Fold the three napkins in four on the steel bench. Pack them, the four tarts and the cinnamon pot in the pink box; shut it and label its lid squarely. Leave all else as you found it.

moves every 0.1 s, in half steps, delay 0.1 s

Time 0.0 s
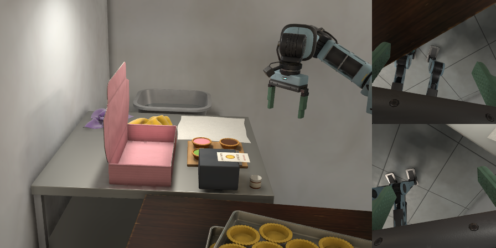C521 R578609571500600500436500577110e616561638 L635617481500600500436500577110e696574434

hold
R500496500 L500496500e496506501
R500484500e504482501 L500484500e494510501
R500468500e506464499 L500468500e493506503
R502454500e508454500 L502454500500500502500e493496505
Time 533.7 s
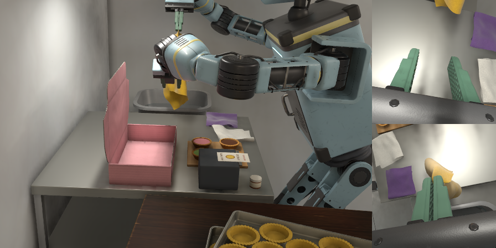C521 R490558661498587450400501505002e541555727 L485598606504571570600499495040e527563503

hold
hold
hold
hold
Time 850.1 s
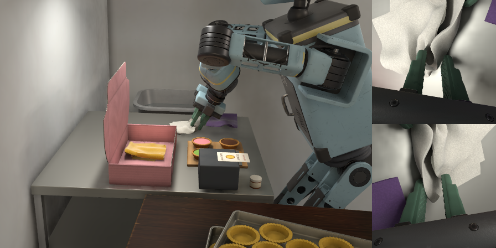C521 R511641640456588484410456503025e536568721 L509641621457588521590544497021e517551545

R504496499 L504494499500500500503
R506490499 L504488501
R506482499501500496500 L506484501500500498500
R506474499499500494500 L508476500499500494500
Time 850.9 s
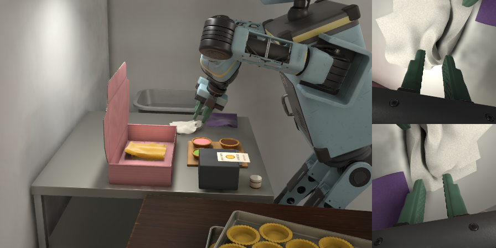C521 R513634639462591484408462503026e536562722 L512633620463591521592538497024e518546543

R498486508504492491500 L496484499495510493500
R493490515504488491500 L492486498493516492500e505482495
R491490521504486491503 L487486495492520492503e505482495
R490490526506484491500 L483488492490522492500e504486491
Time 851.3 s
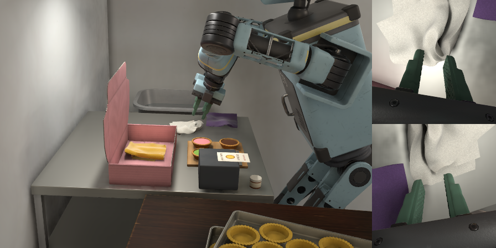C521 R513631642470594483405468495031e538558724 L511629620470593520594533487030e519542541

R487492530506484489500 L481492492490522492500
R487494532507484487500 L479492491490524490500
R485494531507482487500 L479492491488526489500
R485494531506482489500 L479492493488526491500
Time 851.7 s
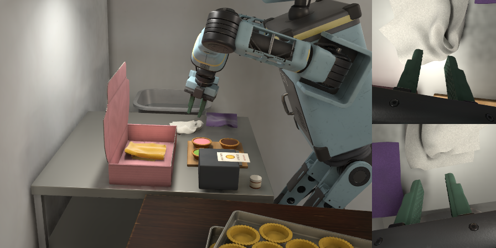C521 R510629649481597485405478480031e542554728 L506627618482597516591523466030e519541539

R485494531506484489504 L479494493488526491504
R488498528506486489500 L479496493488526489500
R489498522506486491500 L480498496490526490500
R490500516506484493500 L482500500493526494500
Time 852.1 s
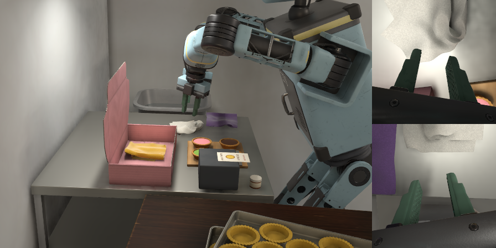C521 R507628654489599487406485470035e544553729 L502626617490599511585514449034e519543539

R491500514503484495500 L481502502495526497500
R491500514501486494500 L481502504496528499500
R491502514499486494500 L480502506496530499500e497506512
R489502512501484494500 L482504508497532497500
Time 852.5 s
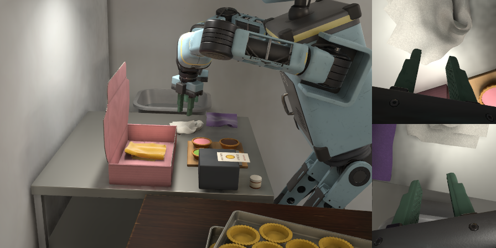C521 R505628658495599488409490459035e544554729 L498627618495599509573510432034e518546541

R491502512501484494500e497500497 L479506510497532497500
R489496512501486496500e500490498 L477502509496532499500
R491502512501486496500 L482508508497532497500
R490502510501486496500 L481506512497532497500
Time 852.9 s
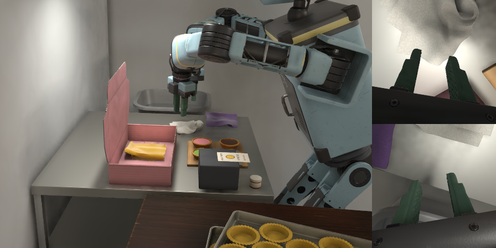C521 R503628660500599488414494449035e544554729 L493627619498600506555506416034e517549545

R494506511501486494500 L481512510497530497503
R492500510501486494500 L481506512496530499500
R492502508501488496500 L483506513496528499500
R494502507501490496500 L485506511496526499500
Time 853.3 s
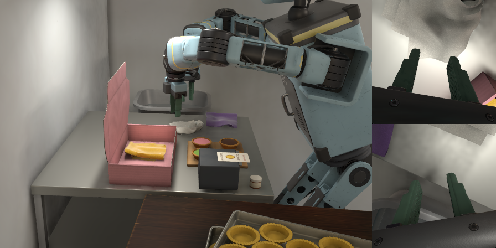C521 R501629663505599489420497440035e543555729 L489629622502600503534503406037e516553550

R494500507501490496500 L486506509498522500500
R494500507500492498500 L488506510498520498500
R495502505500494498500 L490506508498516498500
R497502503500494498500 L492504507498512500500
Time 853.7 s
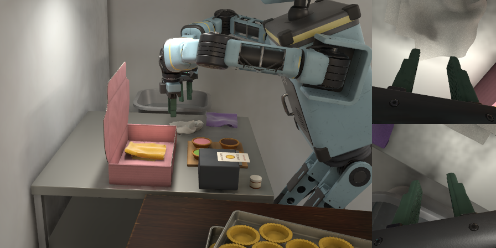C521 R500629664508599490425499434035e542556728 L486631624504600501517500401037e516557555

L493504505500510500500
L496502501500506500500
hold
hold
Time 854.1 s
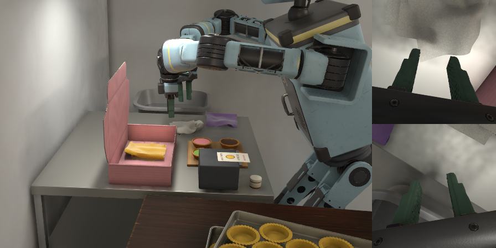C521 R499629664509599490426500433035e542556728 L485631625504600501512500401037e516558557

L498506500500492502500
L496512501498486502500e500500508
L494518501498482502500e500504510
R500500502 L494520501498480502500e500508508
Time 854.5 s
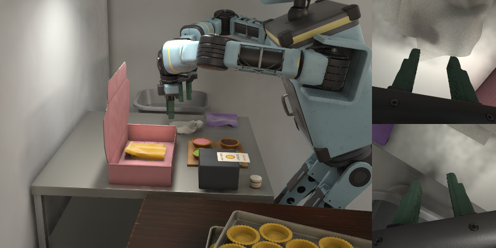C521 R500629664509599490426500433035e542556728 L485634625503600500521499402037e516559558

L494522499498478502500e500510508
L494526499498478502500e500514508
L492524498498480502500e502510509
L494524499498484500500
